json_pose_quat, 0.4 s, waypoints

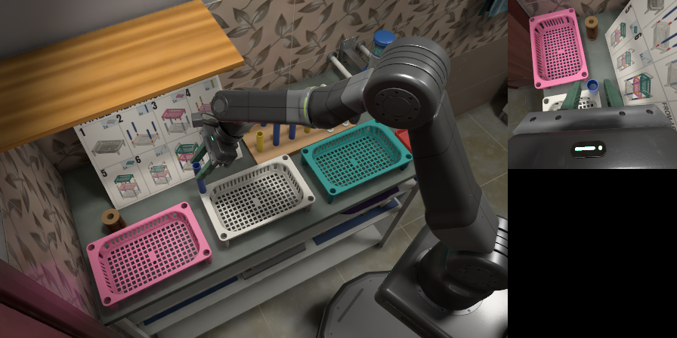R 671 216 182, 30 55 -78, 88 -48 0, 41. Camera 189 515 1000, 38 -40 -83, -74 -67 -2
{"arm": {"position": [0.671, 0.216, 0.182], "rotation": [0.170, -0.812, -0.480, -0.287], "gripper": 0.041}}

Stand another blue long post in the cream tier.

{"arm": {"position": [0.622, 0.075, 0.198], "rotation": [0.130, -0.849, -0.403, -0.315]}}
